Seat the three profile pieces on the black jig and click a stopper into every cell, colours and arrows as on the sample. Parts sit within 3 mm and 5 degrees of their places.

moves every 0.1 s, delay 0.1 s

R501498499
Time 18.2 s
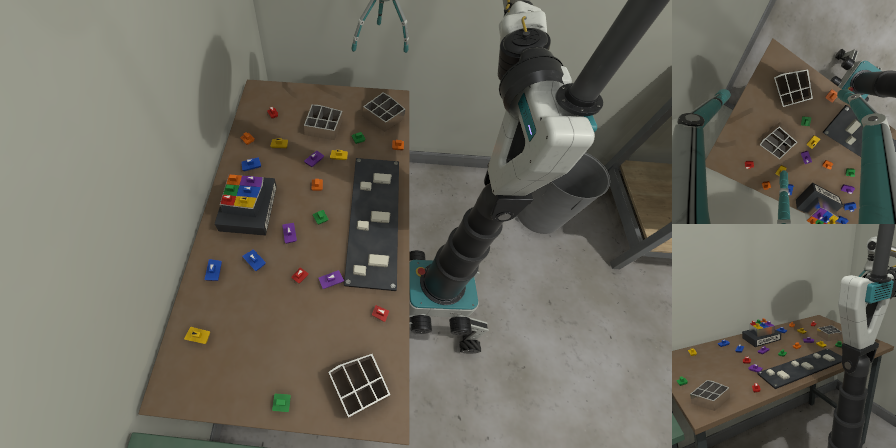C560 R539692536500600500496500400175t500404700i583548700m417548700e629640543

Rt500506500i495497500m505497500
R500498498500501500500t500512500i490494500m510494500
R497499496500509500500t500512500i490494500m510494500
R491499493500521500500t500511500i491495500m509495500
R483499489500535500500t500511500i490495500m510495500
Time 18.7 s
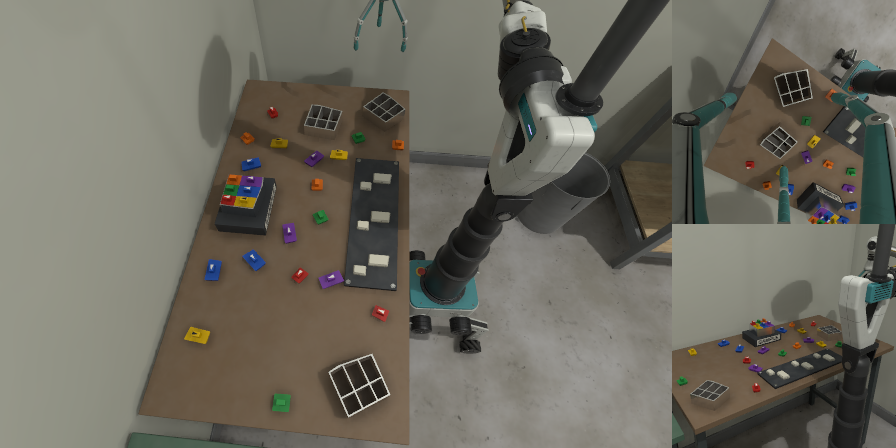C560 R538692535500600500490500400153t500417700i572541700m428541700e627640543

R475499486500548500500t500511500i491495500m509495500
R471500484500556500500t500511500i491495500m509495500
R470502483501560500500t500511500i491494500m509494500
R470509483501561500500t500511500i491494500m509494500
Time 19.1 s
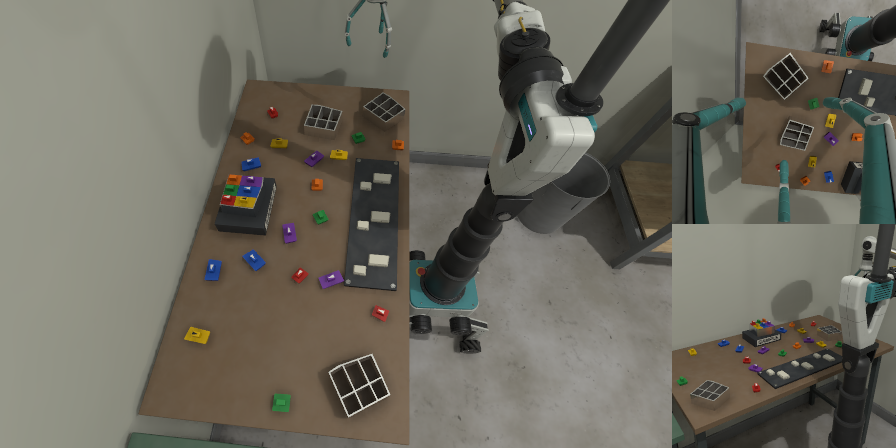C560 R531692532500600500445500416129t500430700i562536700m438536700e619643544

R471517483500562500500t500511500i490494500m510494500
R470528484500562501500t500511500i490495500m510495500
R470537484500561501500t500511500i490495500m510495500
R470545484501561501500t500501500i499499500m501499500
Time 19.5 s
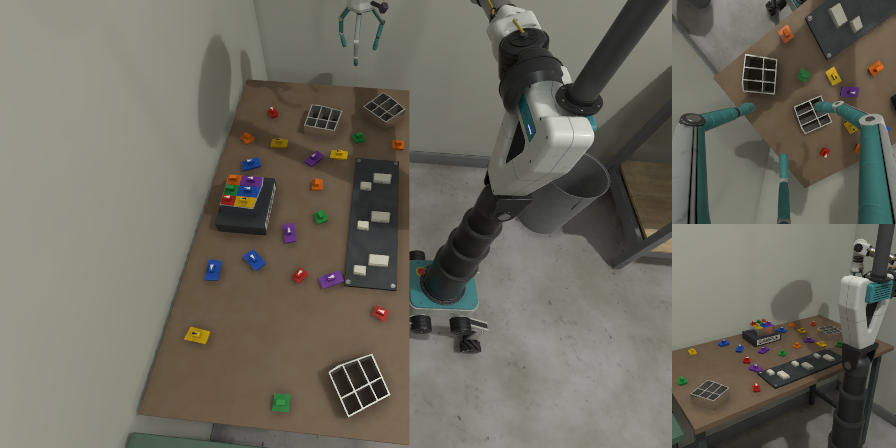C560 R520698526501600500403501475099t500445700i549528700m451528700e608647544

R471551483500561500500t500514498i483490498m517490498e476516496
R471555483500562501500t500503500i498499500m502499500e476515495
R470558483500561501500t500504500i496498500m504498500
R470559484501561501500t500496501i504502501m496503501
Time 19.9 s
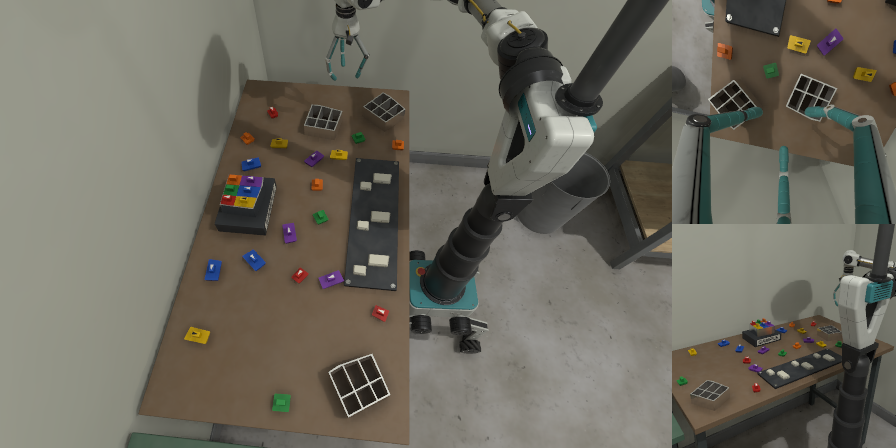C560 R509715521501600500412501547071t500457699i536521699m464521699e598653542

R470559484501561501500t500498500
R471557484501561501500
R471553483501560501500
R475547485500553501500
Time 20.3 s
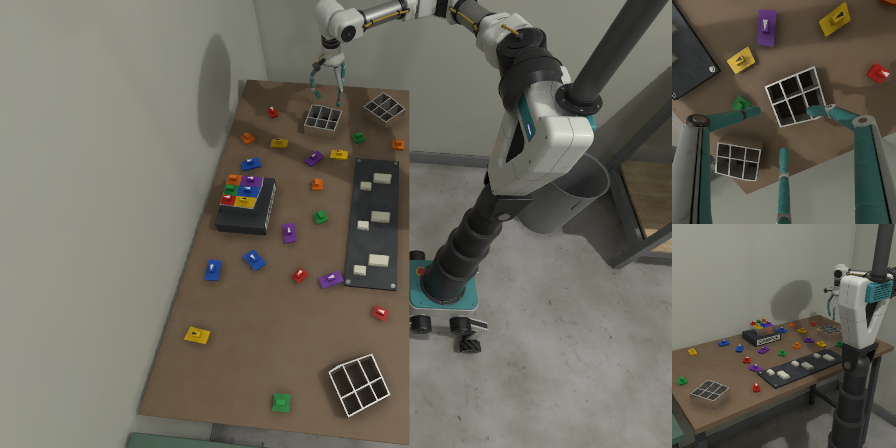C560 R498736516501600500466501594080t500453700i540523700m460524700e587661538

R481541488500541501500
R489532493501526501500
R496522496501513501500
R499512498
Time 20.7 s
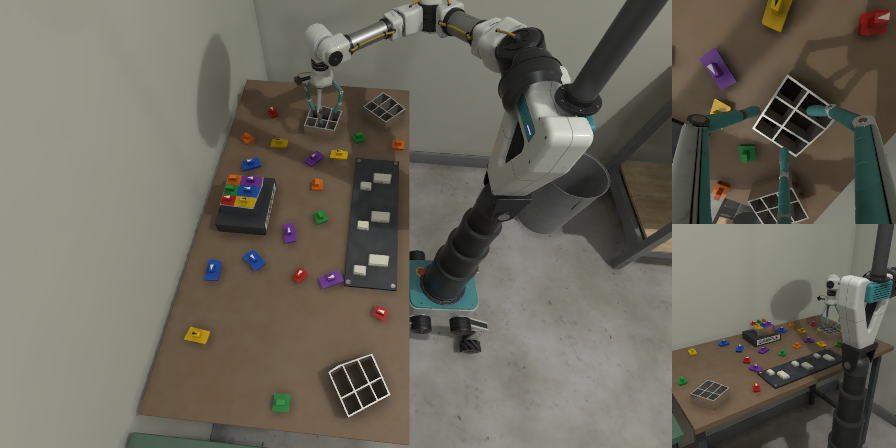C560 R491752512501600499519500598080t500453700i540523700m460524700e579670534

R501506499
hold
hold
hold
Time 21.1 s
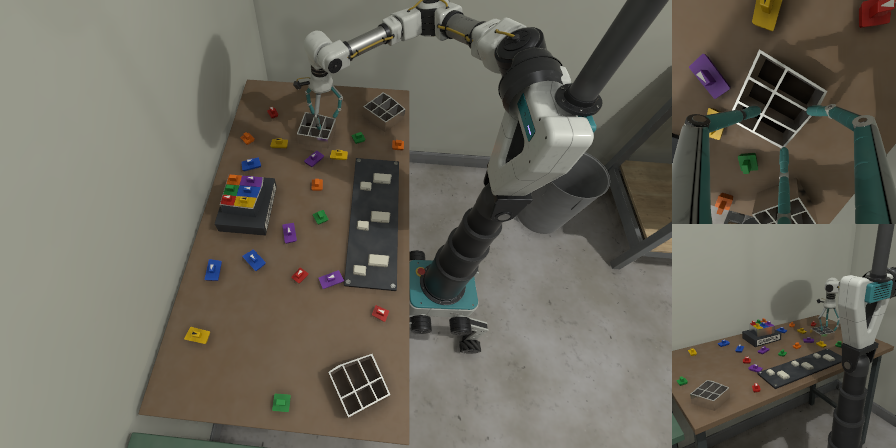C560 R490756511500600500523500597080t500453700i540523700m460524700e579671533

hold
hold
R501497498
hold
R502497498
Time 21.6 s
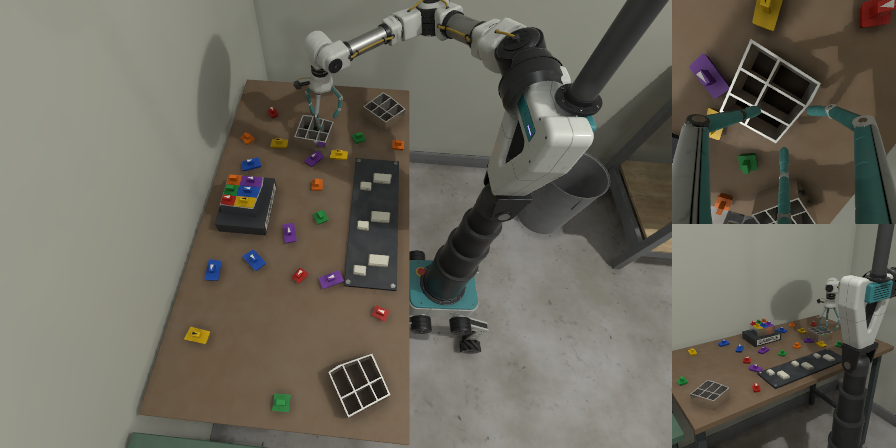C560 R490756511500600500523500597080t500453700i540523700m460524700e579671533

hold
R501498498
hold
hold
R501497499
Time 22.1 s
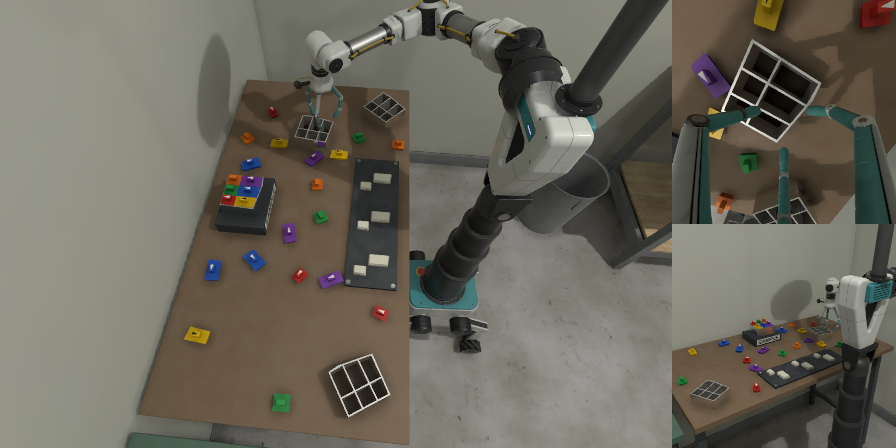C560 R490755511500600500523500597080t500453700i540523700m460524700e579671533

R500496497
R496495490
R490496481e488501494
R484498471
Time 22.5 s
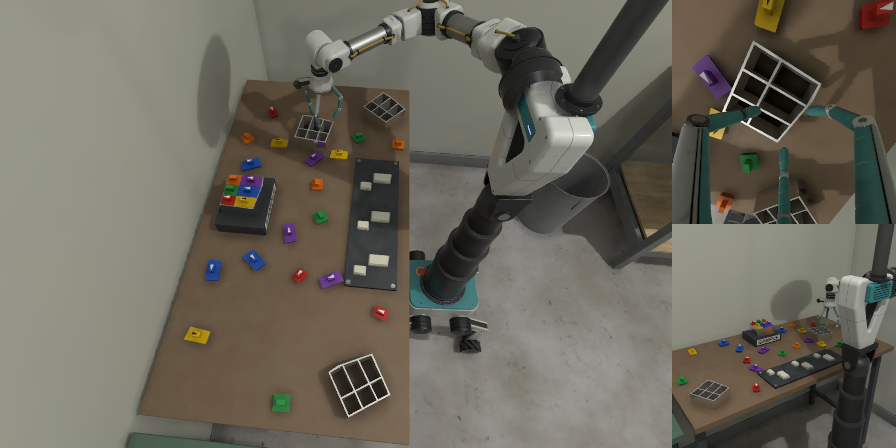C560 R489755509500600500523500597080t500453700i540523700m460524700e577672532

R482499466
R483499468
R488499475
R493500486
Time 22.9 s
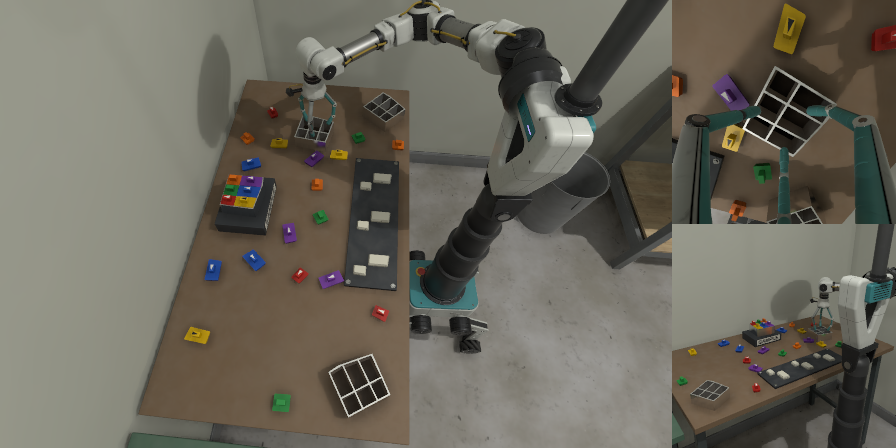C560 R484755500500600500523500597080t500453700i540523700m460524700e571673529

R498501493
R500501498
R501501499
hold
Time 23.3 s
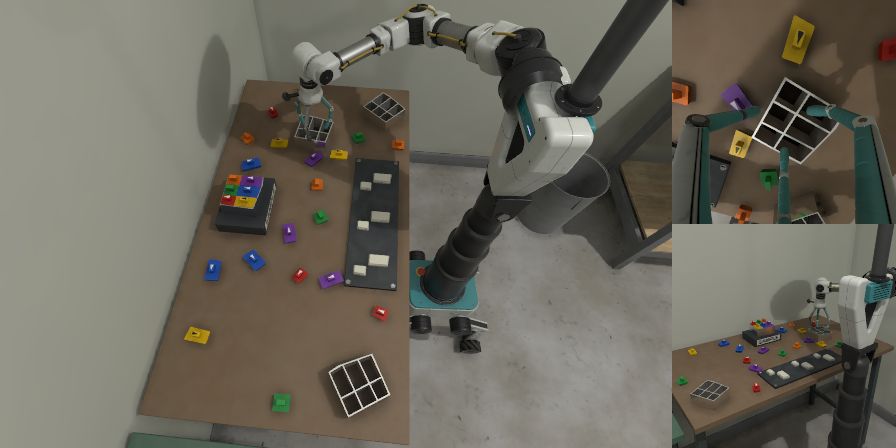C560 R482755497500600500523500597080t500453700i540523700m460524700e569675527

hold
hold
R502500499
R502503499500500501500
R502507499
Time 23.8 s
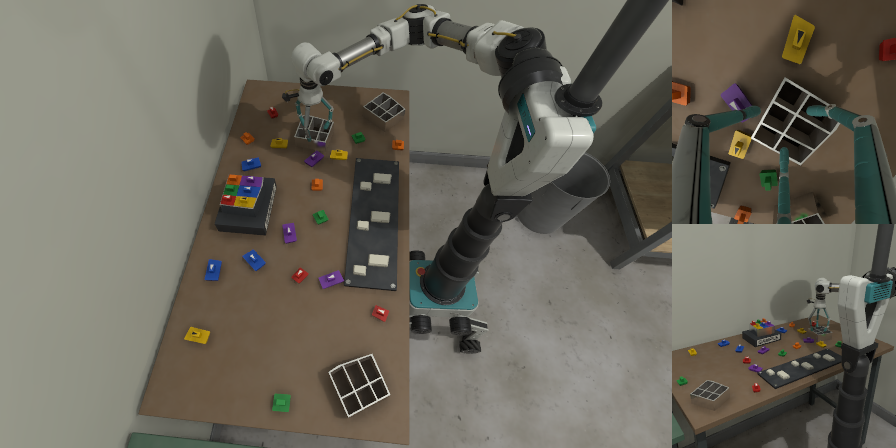C560 R482756497500600500523500597080t500453700i540523700m460524700e569675527

R501510499
R501511499
R501512498
R501510498
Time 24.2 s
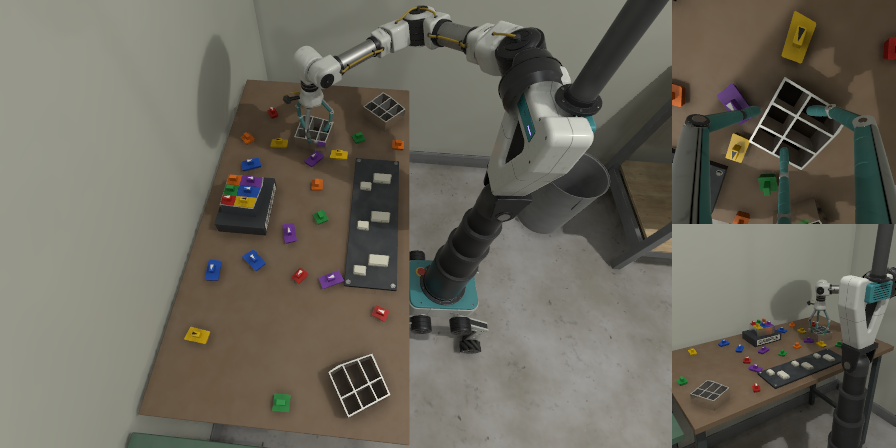C560 R482760497500600500523500597080t500453700i540523700m460524700e569677526

R501508499
R501504500
R501502500
hold
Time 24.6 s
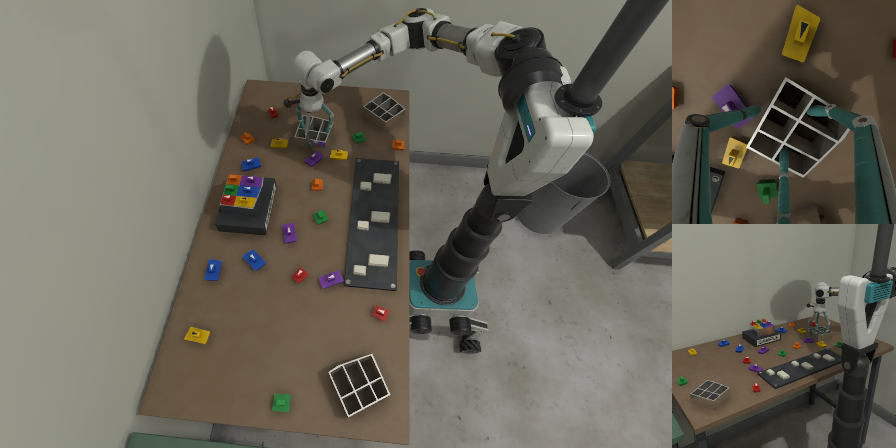C560 R482763497500600500523500597080t500453700i540523700m460524700e569678526

hold
hold
R501499499t500503500i497499500m502498500
R501500499t500508500i492496500m507495500
Rt500512500i489494500m510494500
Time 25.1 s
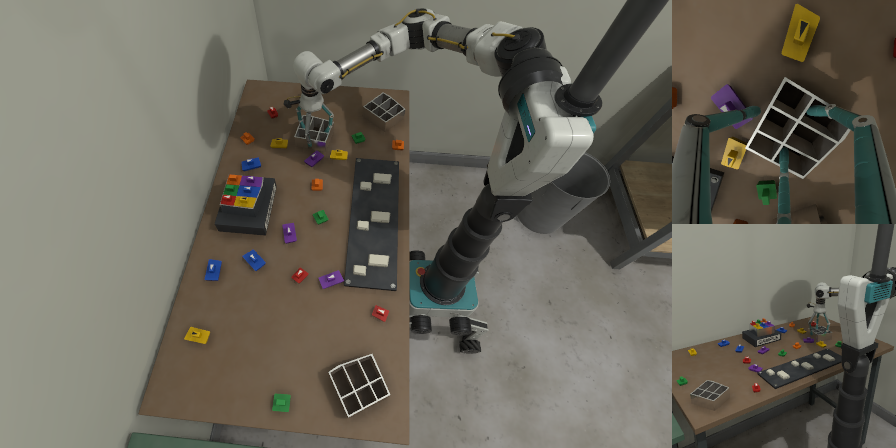C560 R482763497499600500523500597079t500454699i540523700m460523700e569678526

Rt500512500i489494500m511494500
Rt500499500i490494500m511494500
Rt500508498i492493497m508494497
Rt500518495i484488494m515488494
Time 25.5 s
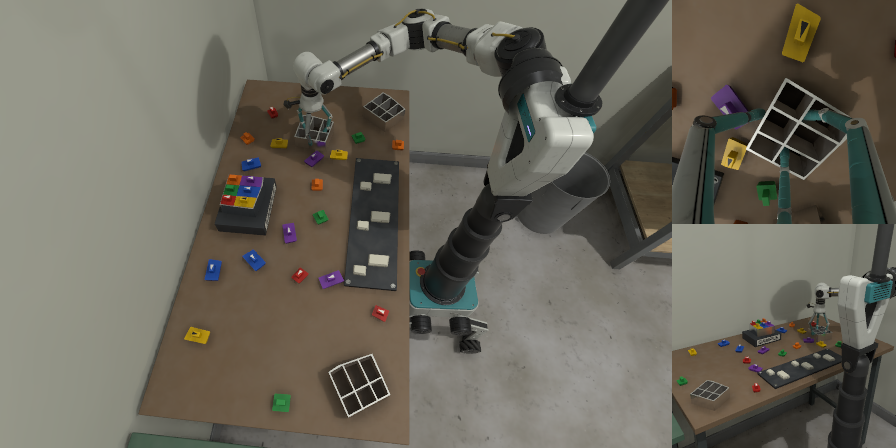C560 R482763497499600500523500597058t500460700i528518700m472518700e569678526

Rt500527494i476484491m522484492
Rt500525494i477483492
Ri478482492m521483493
Rt500523495m521482493
R501496499i478481492m520482493
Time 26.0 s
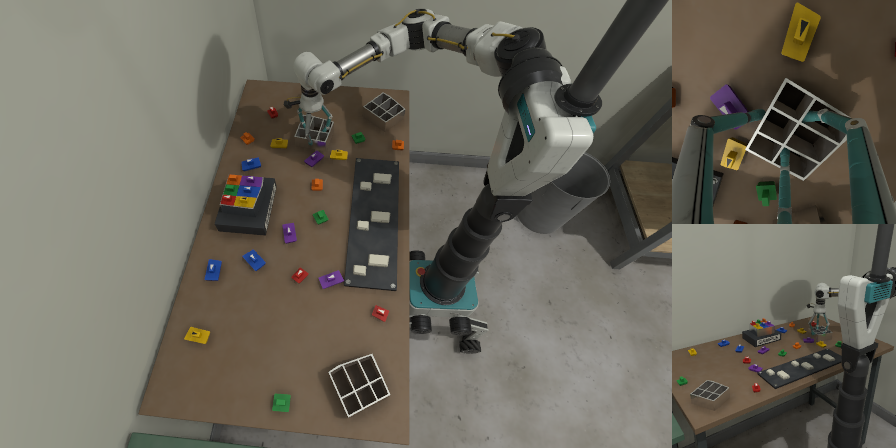C560 R482764497500600500523500597055t500462699i527518699m473517699e569678526

R502489498
R502480498500497499500
R506470495501488500500i479480492m520481493
R510464491501476500500
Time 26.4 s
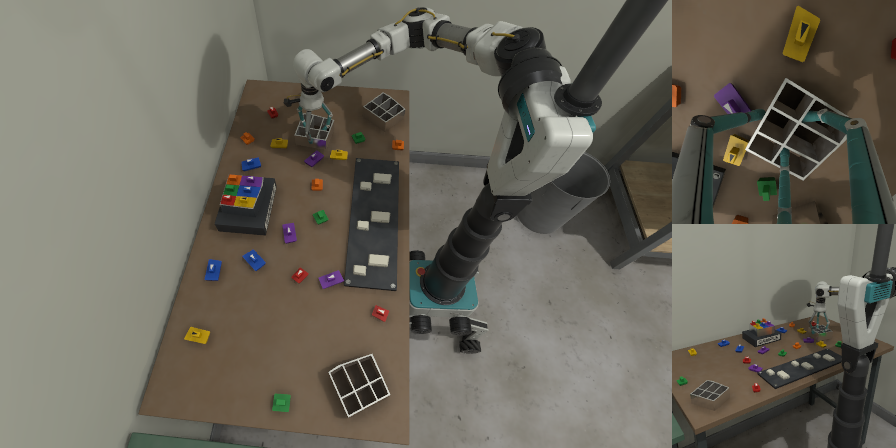C560 R482759497500600500519500598055t500462699i527517699m473517699e569676527

R515469485500462500500e507485509
R519479482500451500500i480479492m519481493e507487508
R521489481500445499500e508491507
R522495480500443499500e508494506
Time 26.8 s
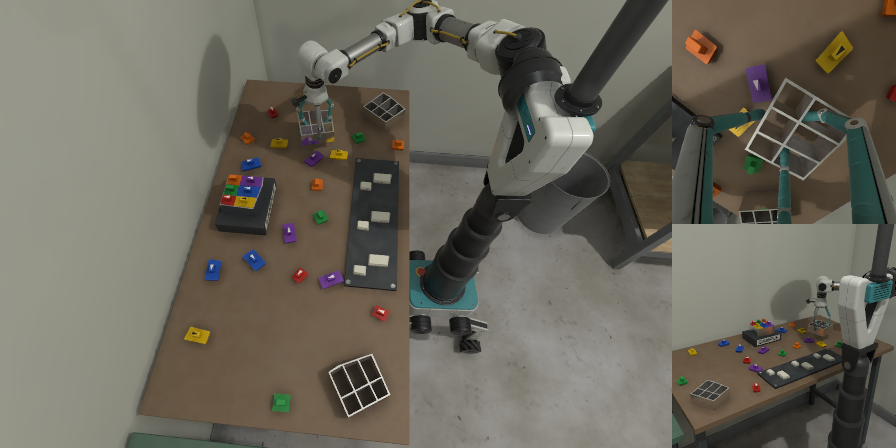C560 R487751492499600500475500597055t500462699i527517699m473517699e571672529

R522497481500443500500e508495506
R522498480500443500500i481479492m518480493e508494506
R522497480500443500500
R522497480500443500500
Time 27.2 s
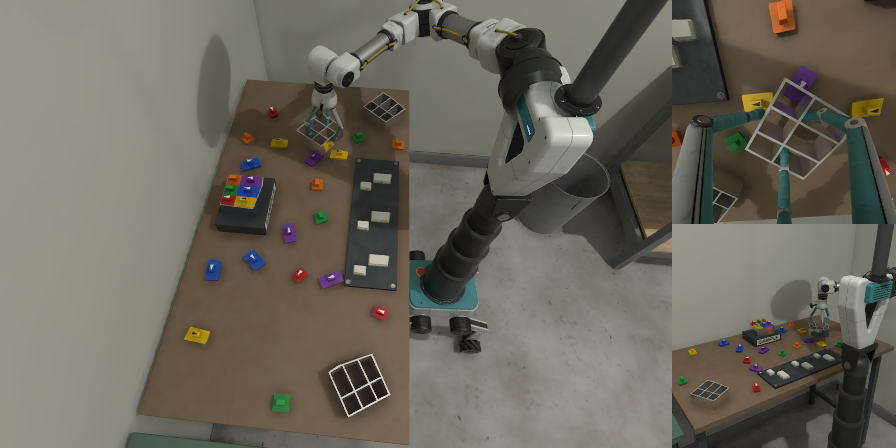C560 R494751486500600500419500558055t500461699i527516699m473516699e574670531

R522498480500443500500m517481493
R522498480500443500500
R522498481500443500500
R522498481500443500500i482480493m516480493
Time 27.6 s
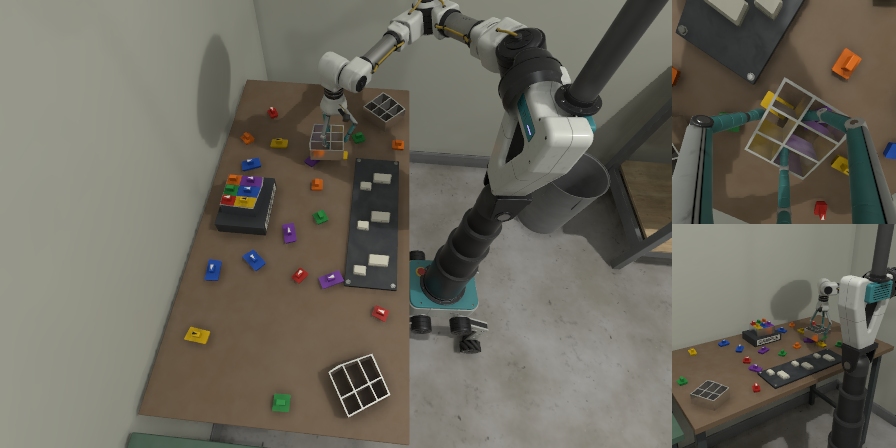C560 R503751478500600500401500485055t500461699i527516699m473516699e577669533

R522498480500443500500
R522498480500443500500e504495503
R522498480500443499500i484479493m515481494e503494503
R522497480500443500500
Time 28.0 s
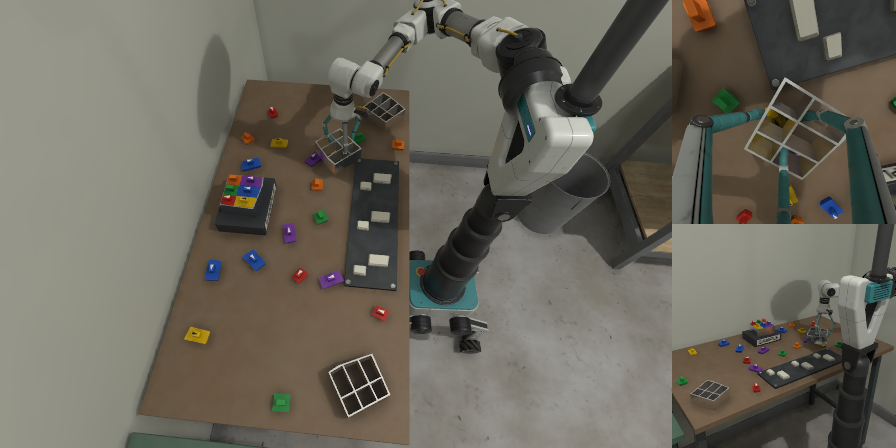C560 R509751473500600500427500431055t500461699i527516699m473515699e578669533

R522498480500443500500
R522498480499443500500
R522498480500443499500
R522498480500443500500
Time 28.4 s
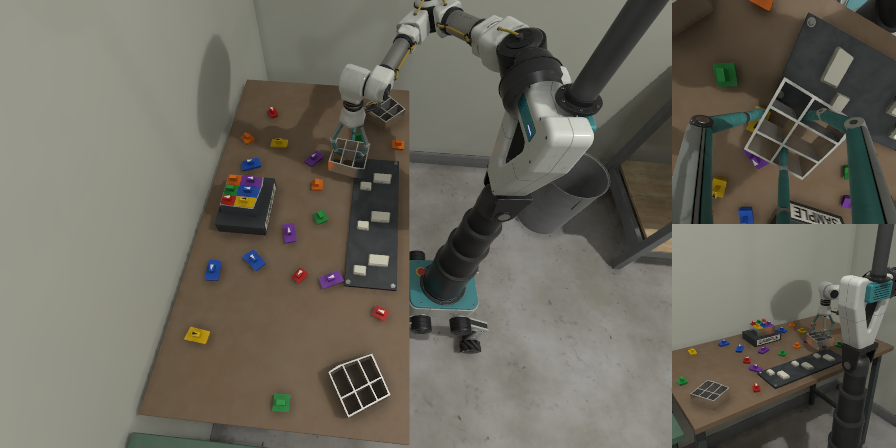C560 R517751466500600500488500401055t500461699i527515699m473515699e578668533

R522498480500443500500i485479493m514481494
R522498480499443500500e500495501
R522497480499443500500
R521497480500443500500
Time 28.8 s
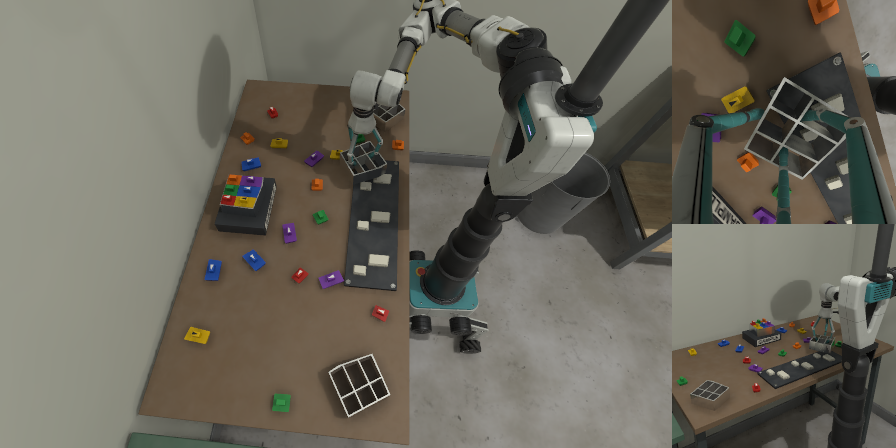C560 R524751460500600500554500416055t500460699i527515699m473515699e577668533

R522498480500443500500i486479493m513481494
R521498481500446500500
R518502485500455499500
R513505489500467499500
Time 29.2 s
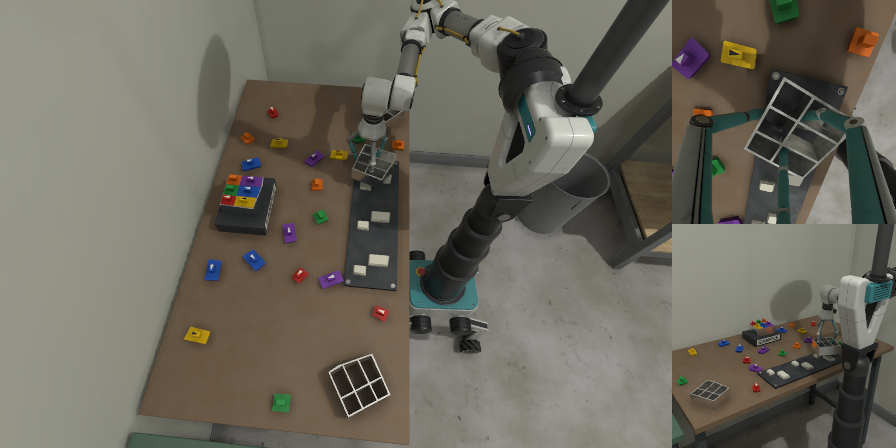C560 R531751453500600500595500468055t500460699i527515699m473515699e576668532

R508509493500481499500
R504511496
R502508498500498500500
R501504499
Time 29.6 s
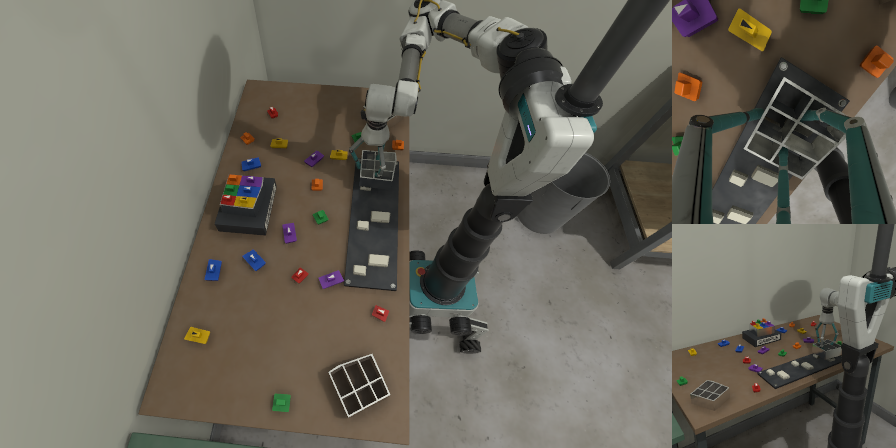C560 R533755451501600500600499490055t500460699i527515699m473515699e575670531

hold
R501499499
Ri486480494m512480495
hold
hold
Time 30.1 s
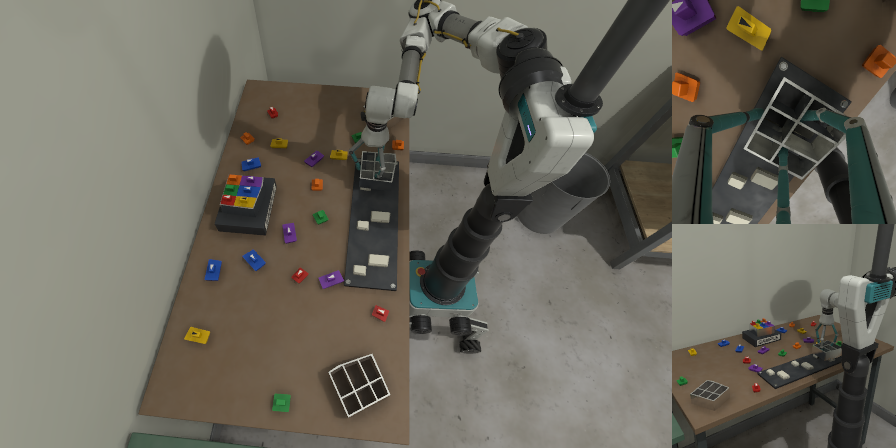C560 R533756451501600500599499490055t500460699i527515699m472514699e575671531

R500499498
R500501498500499501500
R500504498
R501506499
R501507499
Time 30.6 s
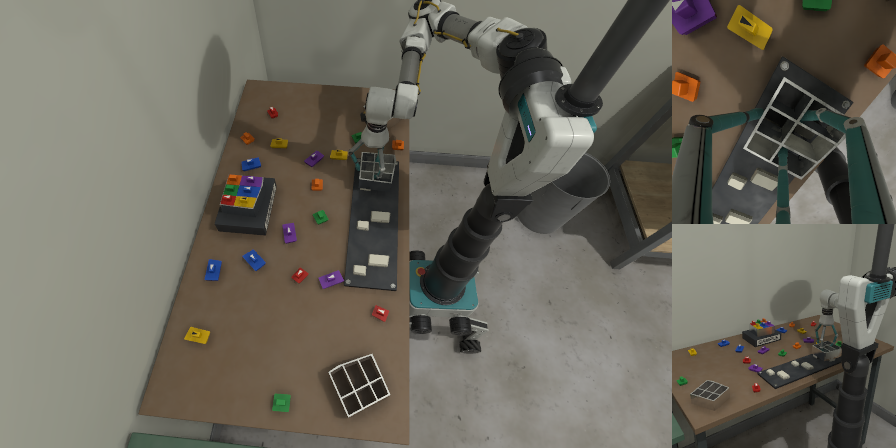C560 R533757451500600500600500491055t500460699i527515699m472514699e575671531

R501507499
R501506499
R501505499
R501503499
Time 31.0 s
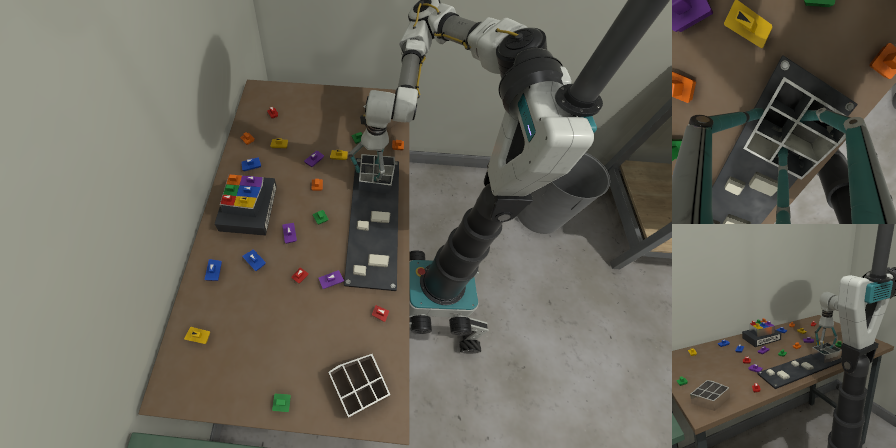C560 R533760451500600500600500491055t500460699i527515699m472514699e575673531

R501502499
hold
hold
Rt500520496i488488496m511488496
